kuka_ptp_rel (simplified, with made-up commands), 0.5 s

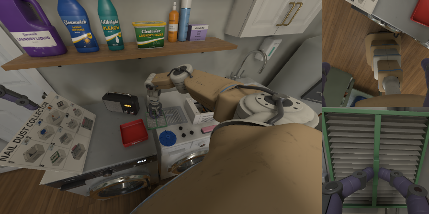R joints 79 30 -114 45 -62 13 55, 470 -401 35, 0 0 -100, 55 83 0, 2, tips 0 -9 145, 0 10 146. L joints 156 -10 -146 73 -33 80 -88, 399 95 486, 0 0 -100, 0 -100 0, 126, tips 0 75 146, 0 -74 147. Torso joints 624. Base. Head -45 44. Camera 75 -60 647, 51 -51 -70, -71 -71 0

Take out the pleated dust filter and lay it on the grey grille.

R: PTP_REL {A1 -0.08, A2 0.10, A3 0.04, A4 0.02, A5 0.05, A6 -0.04, A7 -0.07}
R: GRIP(12.2)
R: SET_thumb({thumb_x 0.0, thumb_y -28.6, thumb_z 10.9})
R: SET_index({index_x 0.0, index_y 36.6, index_z 17.0})
L: PTP_REL {A1 -0.04, A2 -0.02, A3 -0.04, A4 -0.06, A5 0.02, A6 0.03, A7 -0.01}
